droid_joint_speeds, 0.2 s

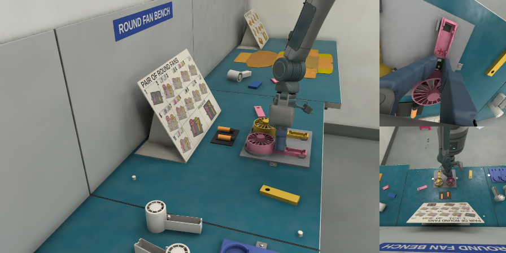R joints 3 52 110 37 25 -45, 516 40 33, -5 26 -96, -13 96 26, 14. Torso joints 256. Base. Camera 323 978 594, 43 -77 -46, -88 -47 -3

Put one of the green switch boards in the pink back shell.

[0.00, 0.00, 0.00, 0.02, 0.01, -0.02, 0.74, 0.000, 0.000, 0.000, 0.00]
